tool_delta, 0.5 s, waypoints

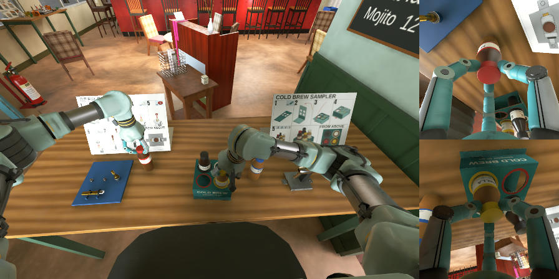R 55 534 331, -17 96 22, -81 -27 53, 30, tips 0 -21 146, 21 12 146, -21 12 146. L -301 538 445, 0 100 0, 1 0 100, 29, tips 0 23 146, 20 -12 146, -19 -11 146. Base. Camera 1535, 0 73 68, 100 0 0

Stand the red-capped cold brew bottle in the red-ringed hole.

R486509463501501503507t500493500i505503500m495503500 L489496467500500503485t500483492i478513488m520512488 B500500500
